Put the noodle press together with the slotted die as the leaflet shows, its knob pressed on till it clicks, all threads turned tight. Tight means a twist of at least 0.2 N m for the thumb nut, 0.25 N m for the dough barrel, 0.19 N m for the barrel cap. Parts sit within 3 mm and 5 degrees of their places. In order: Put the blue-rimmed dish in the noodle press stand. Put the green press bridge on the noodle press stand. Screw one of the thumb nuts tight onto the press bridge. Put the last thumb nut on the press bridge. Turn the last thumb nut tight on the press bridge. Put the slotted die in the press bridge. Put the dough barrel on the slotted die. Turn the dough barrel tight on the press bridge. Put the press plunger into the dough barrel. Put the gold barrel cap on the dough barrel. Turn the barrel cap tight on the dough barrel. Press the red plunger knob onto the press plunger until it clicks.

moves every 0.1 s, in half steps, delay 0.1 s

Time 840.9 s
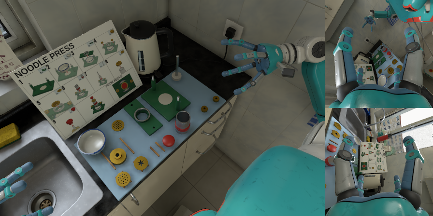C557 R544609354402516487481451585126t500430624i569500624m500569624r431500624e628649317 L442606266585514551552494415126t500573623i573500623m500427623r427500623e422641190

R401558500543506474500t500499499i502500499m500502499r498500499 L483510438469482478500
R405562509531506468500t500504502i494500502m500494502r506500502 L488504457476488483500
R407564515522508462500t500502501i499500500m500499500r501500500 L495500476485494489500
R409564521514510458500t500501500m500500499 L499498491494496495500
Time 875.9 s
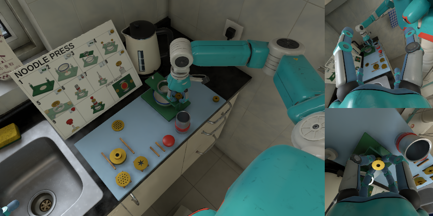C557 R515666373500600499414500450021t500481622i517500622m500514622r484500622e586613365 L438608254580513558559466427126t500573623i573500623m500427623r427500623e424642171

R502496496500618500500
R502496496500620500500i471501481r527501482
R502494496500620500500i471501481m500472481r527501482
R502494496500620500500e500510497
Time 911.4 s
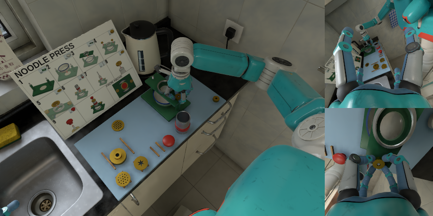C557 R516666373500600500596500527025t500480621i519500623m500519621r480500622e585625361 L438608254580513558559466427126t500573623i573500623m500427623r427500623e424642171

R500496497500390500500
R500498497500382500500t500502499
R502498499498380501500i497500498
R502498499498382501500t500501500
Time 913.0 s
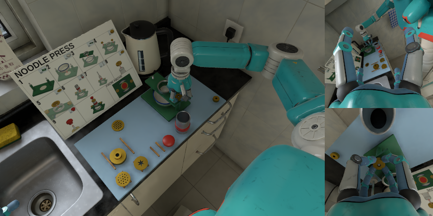C557 R515666373500600500421501561021t500483620i517500622m500517621r483500622e586616364 L438608254580513558559466427126t500573623i573500623m500427623r427500623e424642171

R502494499500590500500
R502494499500598500500e499506498
R502496499500602500500
R503494500500602500500
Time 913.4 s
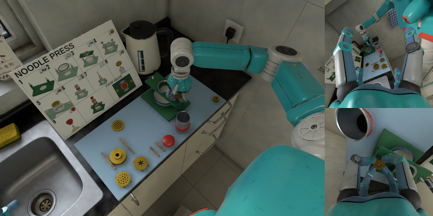C557 R515666373500600499468501595021t500483620i517500622m500517621r483500622e586618364 L438608254580513558559466427126t500573623i573500623m500427623r427500623e424642171

R503494500500600500500
R503494500500600500500
R503494500502600499500
R504494499502600499500
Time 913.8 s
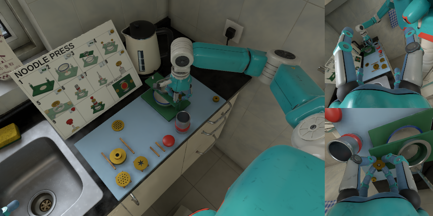C557 R515666373500600499542501591021t500483620i517500622m500517621r483500622e586621363 L438608254580513558559466427126t500573623i573500623m500427623r427500623e424642171

R504494499500602500500
R504494499500602500500
R502494499500580500500e498508497
R500494497500540500500t500516491m500477485r528500481
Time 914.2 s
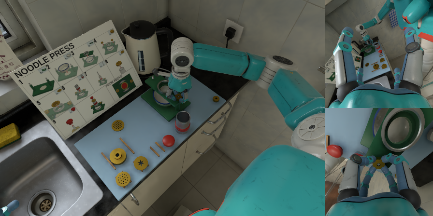C557 R516666373500600499589501547020t500482621i517500622m500516621r483500622e585625361 L438608254580513558559466427126t500573623i573500623m500427623r427500623e424642171

hold
R502498499500496500500
hold
hold
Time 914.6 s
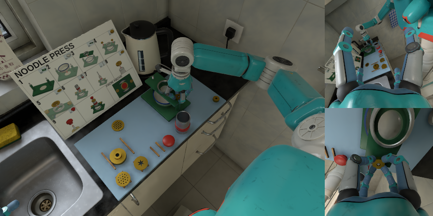C557 R516666373500600499597500523020t500482621i517500622m500515621r484500622e585625361 L438608254580513558559466427126t500573623i573500623m500427623r427500623e424642171

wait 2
R502496499t500510495i482500490m500485492r518500490
R502494499t500502499i496500499m500497499r503500499
Rt500499500i501500500m500501500r499500500
R502494499t500498500i502500500m500502500r498500500
R502494499
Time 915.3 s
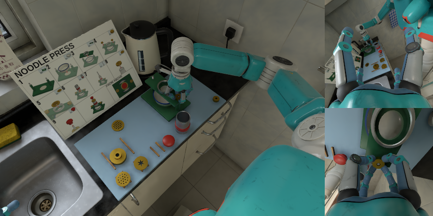C557 R516666373500600499597500525023t500480621i518500623m500517621r482500623e585625361 L438608254580513558559466427126t500573623i573500623m500427623r427500623e424642171

R502492499
R502482499503492500500
R507472500508480504500
R520468503519462509500i502500500m500502500r497500500
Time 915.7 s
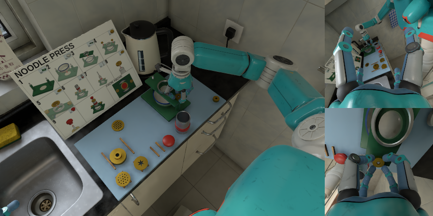C557 R516664373500600500596500527026t500479621i520500622m500518621r481500623e585624362 L438608254580513558559466427126t500573623i573500623m500427623r427500623e424642171

R534468505531446512500t500499501i503500500m500504501r496500500
R543478508541434510500i503500501m500505502
R550494508546428506500t500498502r497500501
R558514512545422494500t500498501i502500501m500503501
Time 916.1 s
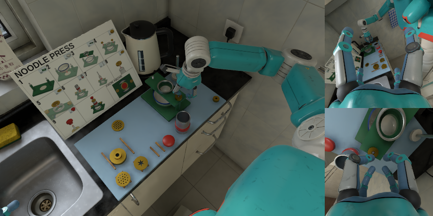C557 R520659374491598516584499555028t500479622i522500622m500520622r479500622e598618361 L438608254580513558559466427126t500573623i573500623m500427623r427500623e424642171

R565530515543418481500
R566542516535416470500t500499500r499500500
R566548516524416461500t500499500m500501500
R564548518509414454500
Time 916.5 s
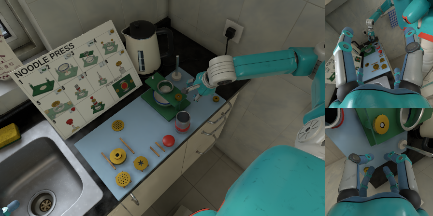C557 R535664378482590540528466590034t500476623i524500623m500523623r476500623e615607356 L438608254580513558559466427126t500573623i573500623m500427623r427500623e424642171

R563544519498414452500
R560534518483418456500
R553526516470422462500
R543520516465428471500
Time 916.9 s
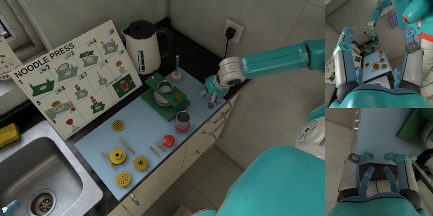C557 R549674382490595529458469586035t500476623i524500623m500524623r476500623e620597355 L438608254580513558559466427126t500573623i573500623m500427623r427500623e424642171

R535516514465436479500
R523514508473452487500
R513512501485470493500
R506506498493484497500
